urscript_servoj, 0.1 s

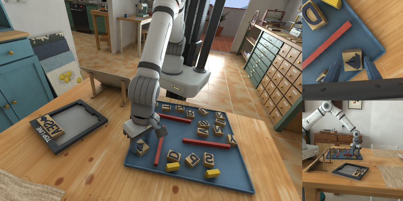R joints -20 44 93 0 43 -58, 612 200 35, 1 0 -100, 98 -22 1, 50. Torso joints 422. Base. Camera 865 386 460, -68 -43 -59, -58 81 8
servoj([-0.3476, 0.7602, 1.6193, -0.0016, 0.7520, -1.0045])
rq_move(140)
set_torso([0.422])
set_base([0.000, 0.000, 0.0000])

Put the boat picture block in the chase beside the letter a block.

servoj([-0.3459, 0.7629, 1.6151, 0.0027, 0.7610, -1.0092])
rq_move(179)
set_base([0.000, 0.000, 0.0001])
